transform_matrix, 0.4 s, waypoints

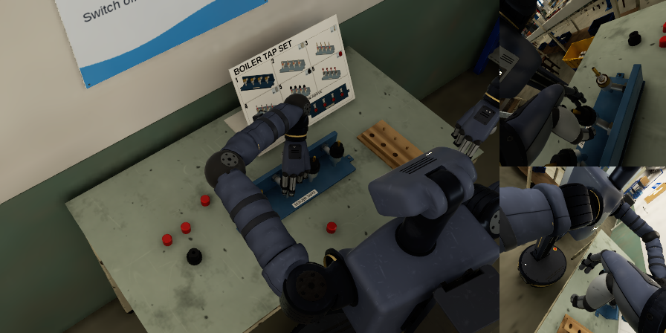R 230 -330 1092, 0 0 -100, -34 94 0, 53, tips 15 13 124, 24 81 125, 6 81 125, -10 40 66, -22 39 60. L 455 53 906, 0 0 -100, 90 -44 0, 54, tips 17 -13 124, 24 -82 125, 6 -81 126, -10 -41 61, -22 -40 55. Base. Camera -253 512 2139, 53 -25 -81, -43 -90 0
right matrix: -0.940 -0.340 -0.003 0.230 -0.340 0.940 0.003 -0.330 0.001 0.004 -1.000 1.092; gripper: 0.053; thumb: 0.015 0.013 0.124; index: 0.024 0.081 0.125; middle: 0.006 0.081 0.125; ring: -0.010 0.040 0.066; little: -0.022 0.039 0.060
left matrix: 0.445 0.896 -0.002 0.455 0.896 -0.445 0.002 0.053 0.000 -0.003 -1.000 0.906; gripper: 0.054; thumb: 0.017 -0.013 0.124; index: 0.024 -0.082 0.125; middle: 0.006 -0.081 0.126; ring: -0.010 -0.041 0.061; little: -0.022 -0.040 0.055
base: 0.000 0.000 0.000

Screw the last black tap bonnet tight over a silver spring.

right matrix: -0.944 -0.331 -0.003 0.231 -0.331 0.944 -0.002 -0.331 0.003 -0.001 -1.000 1.092; gripper: 0.054; ring: -0.010 0.041 0.065; little: -0.021 0.039 0.060
left matrix: 0.339 0.941 -0.001 0.451 0.941 -0.339 0.001 0.073 0.001 -0.001 -1.000 0.950; thumb: 0.015 -0.013 0.124; middle: 0.007 -0.081 0.125; ring: -0.010 -0.039 0.064; little: -0.021 -0.039 0.059
base: 0.000 0.000 0.001
